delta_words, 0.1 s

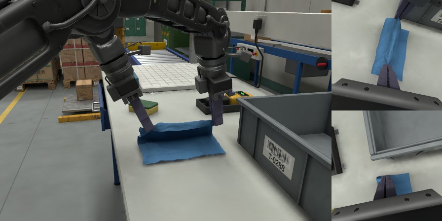R 139 286 705, 16 96 22, 24 17 -95, 2. L -46 283 661, 40 91 10, 25 0 -97, 2. Camera 359, 0 35 94, 100 0 0

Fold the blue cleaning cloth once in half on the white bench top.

R down 2 near 2 tipaway 0 close 2 L down 2 near 2 close 2
